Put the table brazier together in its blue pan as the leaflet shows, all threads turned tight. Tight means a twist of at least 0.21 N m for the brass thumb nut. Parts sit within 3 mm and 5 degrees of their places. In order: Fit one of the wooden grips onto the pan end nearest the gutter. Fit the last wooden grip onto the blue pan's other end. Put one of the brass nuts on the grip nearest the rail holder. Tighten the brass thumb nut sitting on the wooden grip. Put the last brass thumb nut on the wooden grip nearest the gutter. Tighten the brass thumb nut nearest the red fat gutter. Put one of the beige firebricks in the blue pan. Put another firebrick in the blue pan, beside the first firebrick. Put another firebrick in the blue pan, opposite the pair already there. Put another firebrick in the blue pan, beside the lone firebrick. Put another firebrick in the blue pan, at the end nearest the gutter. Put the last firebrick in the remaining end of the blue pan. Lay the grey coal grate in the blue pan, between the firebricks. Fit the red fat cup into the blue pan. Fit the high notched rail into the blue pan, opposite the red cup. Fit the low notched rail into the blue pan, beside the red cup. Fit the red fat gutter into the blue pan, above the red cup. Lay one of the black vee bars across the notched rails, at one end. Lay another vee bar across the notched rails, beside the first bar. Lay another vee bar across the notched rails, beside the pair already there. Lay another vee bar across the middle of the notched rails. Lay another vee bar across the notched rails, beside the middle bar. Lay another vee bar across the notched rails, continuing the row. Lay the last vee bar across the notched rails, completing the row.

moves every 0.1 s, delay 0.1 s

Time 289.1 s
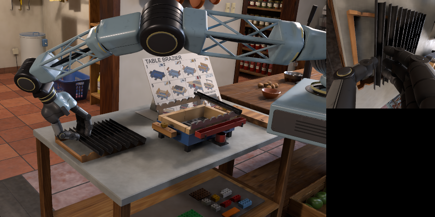C519 R433633553543582537562443554008t500483676i530515678m500514678r470515678e503530490

R501522502
R500514501
R500506500
hold
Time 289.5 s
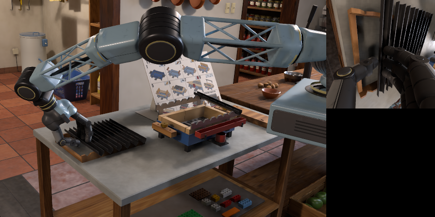C519 R433639554544582538562442553008t500483676i530514678m500514678r470515678e503536492

hold
Rt500501500i500499500m500499500r500499500
Rt500504500i500496500m500496500r500496500
Ri500496500
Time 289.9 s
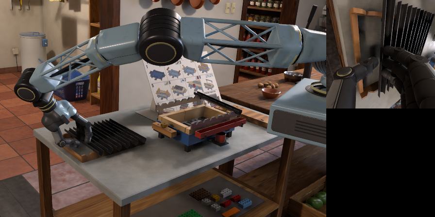C519 R433640554544582538562442553008t500483676i530514678m500514677r470514678e503537492

Rt500504500i500499500r500500501
Rt500504500i500502500m500502500r500502500
Rt500504498i500498499m500499499r500499499
Rt500511495i500493498m500494498r500493498
Rt500518491i500488496m500489496r500488496
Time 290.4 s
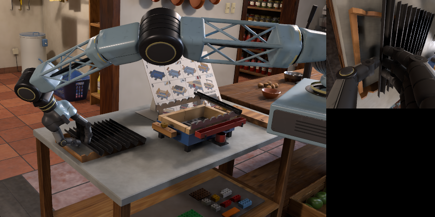C519 R433640554544582538562442553002t500487676i530513678m500513678r470513678e503537492

Rt500519490i500488495m500488495r500488495
Ri500489496m500489496
Rt500519491
Rt500518491i500489496r500490496
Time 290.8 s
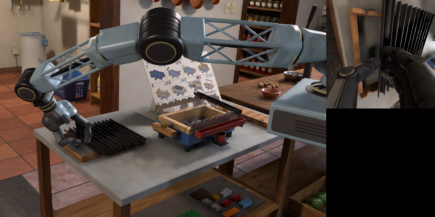C519 R433640554544582538562442553000t500489674i530510677m500510677r470510677e503536492

hold
hold
R501494500
R501487500
R500479500
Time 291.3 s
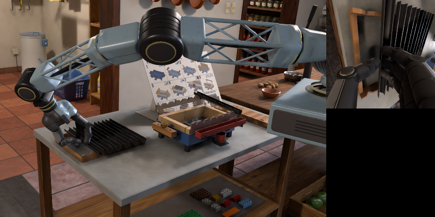C519 R434640554543582538562442553000t500489674i530509678m500509677r470510677e503536491

R501474501
R505465503500500501500
R511456505
R522451509499500502500
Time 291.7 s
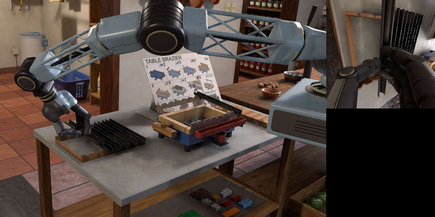C519 R434630554543582538562443553000t500489674i530509678m500509677r470510677e504527489

R532454513499500502500
R542461518499500502500
R548470521499500501500
R552479523499500501500
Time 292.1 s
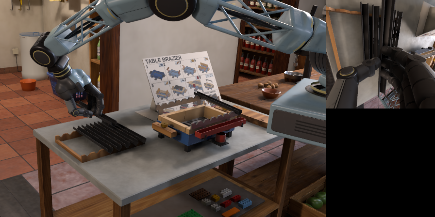C519 R444614558540584537564445554000t500489674i530509678m500509677r470510677e510503484

R554486524500500501500
R556491524500500502500
R556495524
R556497526499501501500
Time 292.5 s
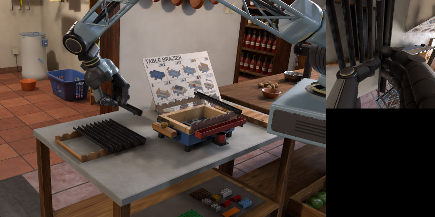C519 R468606567537585536565448555000t500489674i530509678m500509677r470510677e518485481

R556499526499500501500
R556499525499500502500
R557499524
R556499525500501501500
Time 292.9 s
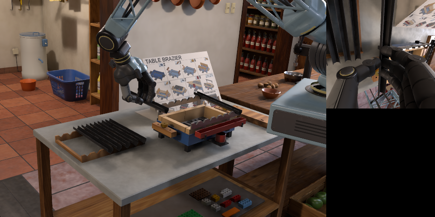C519 R491606577535587535567451556000t500489674i530509678m500509677r470510677e525473484

R556499525500501501500
R556499525499500502500
R556499524
R556499525499500501500
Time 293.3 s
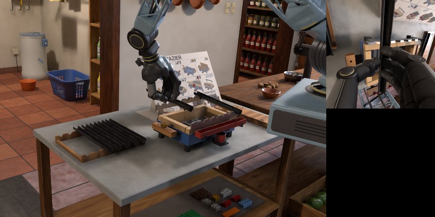C519 R511606585533588534568452555000t500489674i530509678m500509677r470510677e531464490

R555499525500500501500
R556498525500501501500
R556499524500501501500
R551501522499500501500
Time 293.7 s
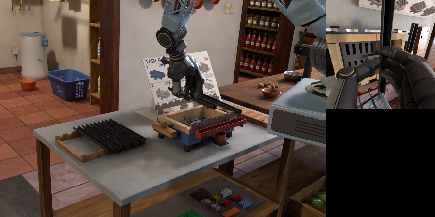C519 R536606596531589534569455556000t500489674i530509678m500509677r470510677e537457499

R544504519
R528508513500500501500
R513512506
R503510501
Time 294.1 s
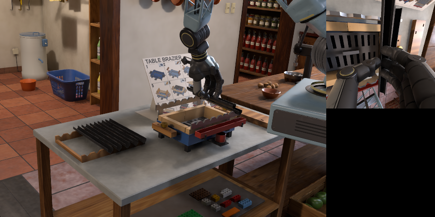C519 R554607603529590533570457556000t500489674i530509678m500509677r470510677e541454510

hold
Rt500517492i500489495
hold
R500500500
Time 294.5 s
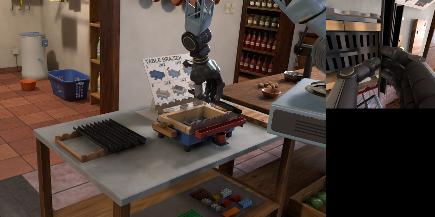C519 R555610603529590533570456556000t500489674i530509678m500509677r470510677e539455511

R500502500
R500507500
R500510501500501500500
R500512500
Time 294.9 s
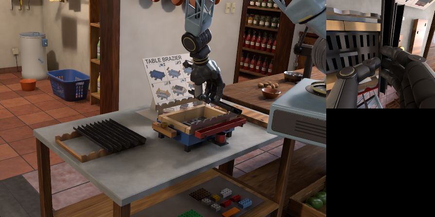C519 R555611603529590533570456556000t500489675i530509677m500509677r470509677e539456512

R500508500
hold
R500500500
hold
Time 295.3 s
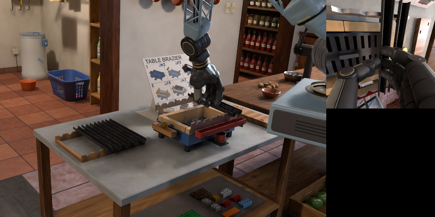C519 R555614603530590533571456556000t500489675i530509677m500509677r470510677e537459513

hold
R501501500t500509496i500494498m500495498r500495498
Rt500499500i500499500m500499500r500499500
Ri500501500m500501500r500501500
Rt500499500
Ri500502500m500502500r500502500
Rt500499500i500502500m500502500r500502500
Rt500498500i500503500m500503500r500503500
